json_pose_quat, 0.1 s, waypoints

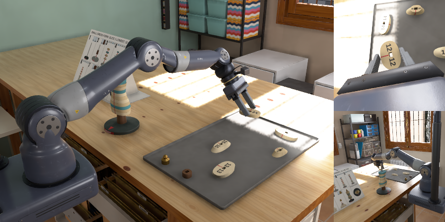R 774 -170 79, 18 -58 -80, -95 -31 1, 57. Base. Camera -228 -888 647, 58 69 -43, 76 -65 -3
{"arm": {"position": [0.774, -0.170, 0.079], "rotation": [0.190, 0.767, -0.557, 0.256], "gripper": 0.057}, "base": [0.000, 0.000, 0.000]}

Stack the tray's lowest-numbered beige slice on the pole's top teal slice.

{"arm": {"position": [0.721, -0.089, 0.174], "rotation": [0.053, 0.941, -0.294, 0.157], "gripper": 0.055}}
